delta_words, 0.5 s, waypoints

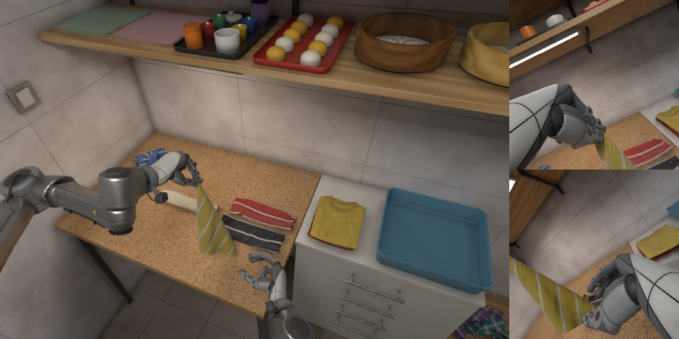R -61 816 450, -80 25 54, 56 0 83, 32, tips 15 27 134, 26 75 135, 7 75 135, -11 44 71. L -196 608 599, 35 89 29, -32 41 -86, 0, tips 17 -43 136, 27 -52 135, 8 -52 136, -11 -47 60. Base. Camera 1806, -4 69 72, 100 5 0

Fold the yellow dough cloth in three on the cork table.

R right 0 open 1t500501500i500499500m500500500r500499500 L right 1 down 2 near 1 tipnear 3 ccw 12 tipleft 6t503477492i496509496m497509495r500500500 B500500500
